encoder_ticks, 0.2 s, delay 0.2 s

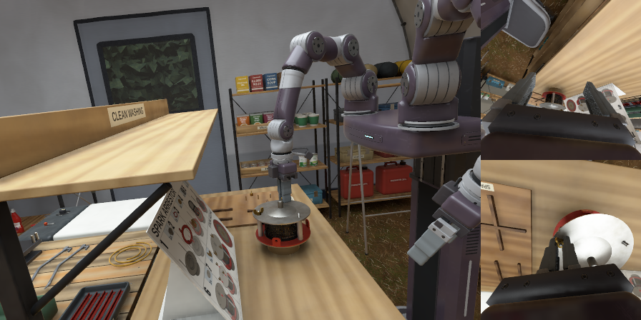R joints -31 38 36 84 -1 22 13, 402 14 918, 1 0 -100, -31 95 0, 13. L joints 74 24 50 86 29 46 -159, 212 437 968, 24 -43 -87, 86 50 -1, 94. Torso joints 823. Base. Camera 554 886 1271, -2 -97 -23, -99 5 -10
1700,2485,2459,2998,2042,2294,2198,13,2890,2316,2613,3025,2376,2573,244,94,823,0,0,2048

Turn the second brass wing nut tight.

1703,2485,2458,2998,2050,2298,2280,0,2891,2315,2613,3026,2376,2572,243,94,823,0,0,2048
